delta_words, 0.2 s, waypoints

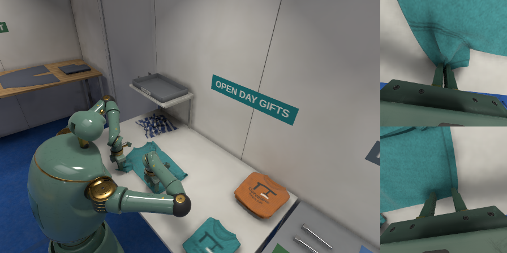R -145 968 810, 3 100 3, 64 0 -77, 37. L -371 982 960, 1 100 1, 62 0 -78, 5. Base. Camera 997, 3 56 83, 100 -5 0

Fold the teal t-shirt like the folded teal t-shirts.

R right 4 down 5 away 3 tipnear 1 tipleft 1 L down 2 tipaway 0 open 1 B500500500
